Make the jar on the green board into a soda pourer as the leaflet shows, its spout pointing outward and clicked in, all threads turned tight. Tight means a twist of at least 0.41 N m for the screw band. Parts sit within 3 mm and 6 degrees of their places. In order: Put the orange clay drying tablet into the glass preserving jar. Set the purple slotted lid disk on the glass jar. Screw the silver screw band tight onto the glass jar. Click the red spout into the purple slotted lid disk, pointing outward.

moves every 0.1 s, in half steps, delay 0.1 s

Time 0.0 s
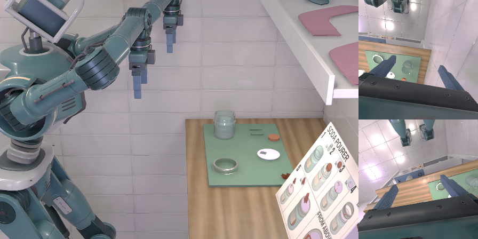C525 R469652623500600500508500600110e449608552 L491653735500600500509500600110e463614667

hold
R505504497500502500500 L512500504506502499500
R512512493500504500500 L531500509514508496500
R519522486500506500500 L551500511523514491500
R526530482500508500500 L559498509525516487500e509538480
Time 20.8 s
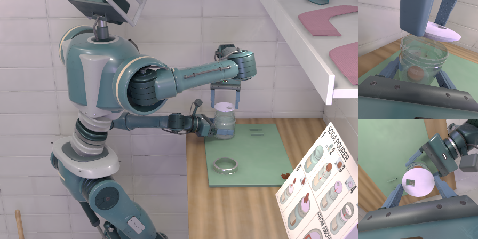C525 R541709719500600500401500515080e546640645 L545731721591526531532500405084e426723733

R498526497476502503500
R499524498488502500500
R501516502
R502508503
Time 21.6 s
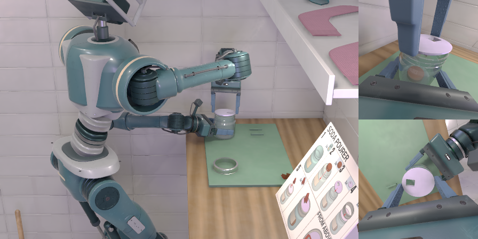C525 R542715719498599486401500517080e544643654 L545731721591526531532500405084e426723733

R501506502518500499500 L500500500502500499500
R501506502517500497500
R501502502511500498500
R501502502
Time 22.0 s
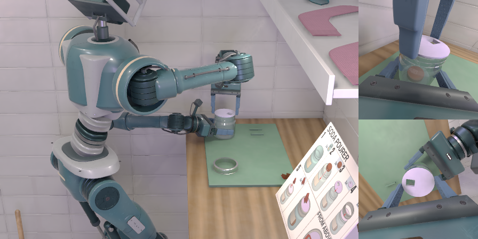C525 R542716719499600495401500517080e546643649 L545731721591526531532500405084e426723733

hold
R501502502502500499500
hold
hold
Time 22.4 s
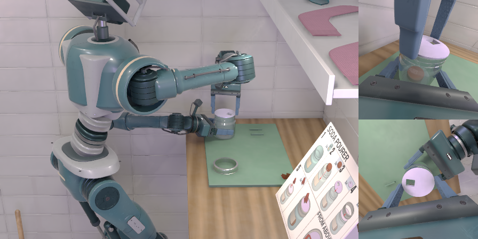C525 R542716719499600497401500516080e546643648 L545731721591526531532500405084e426723733

R501502502502500499512
hold
hold
hold
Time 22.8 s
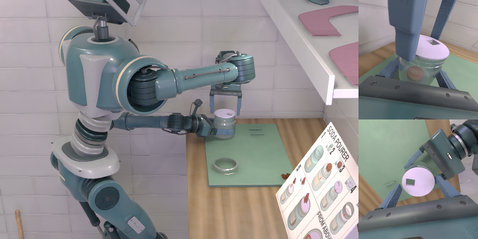C525 R542716719499600498401500516092e546643648 L545731721591526531532500405084e426723733

R500484500
R501460497
R499432487500502500514
R496410467e503448463
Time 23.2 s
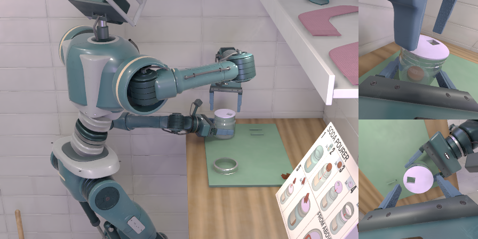C525 R542711719499600498401500517093e546641647 L545731721591526531532500405084e426723733

R495416438500504500500e507450435
R493448404500506500500e511466402
R493490380500508500500
R493522376500508500500
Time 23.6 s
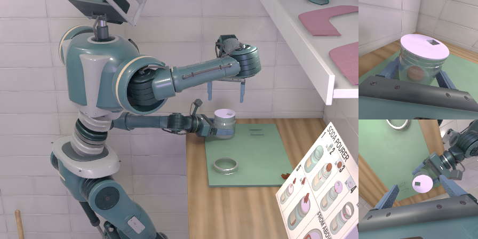C525 R541696704500600499402500520106e548632634 L545731721591526531532500405084e426723733

R493548380500508500500
R492562383498508501500
R493572388498508501500
R492578395500508500500
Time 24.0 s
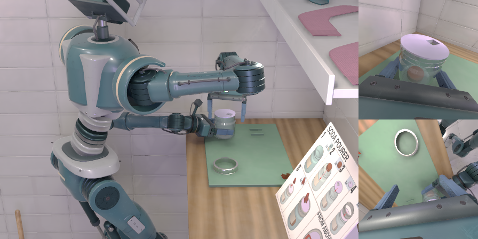C525 R539706679500600499403500526106e548637609 L545731721591526531532500405084e426723733

R493582404501508502500e471536410
R494584413501506502500e468534421
R495576430500504500500e474530441
R496560455e485520467
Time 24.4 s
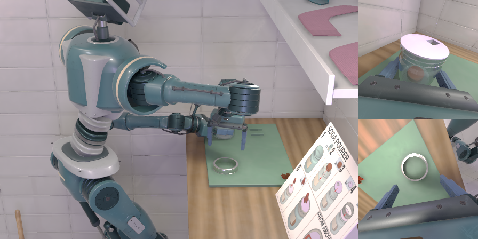C525 R538723660500600500405500530106e542644590 L545731721591526531532500405084e426723733

R498538478
R500518493
R501506497500502500500
hold
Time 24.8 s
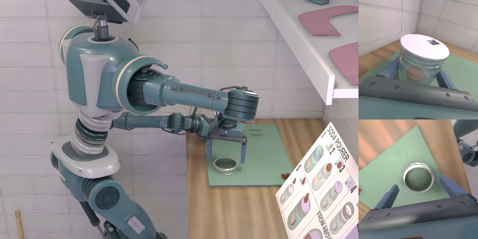C525 R538730655500600500405500531106e540648586 L545731721591526531532500405084e426723732

hold
hold
R500512500500500500493
R500526500
R498532501
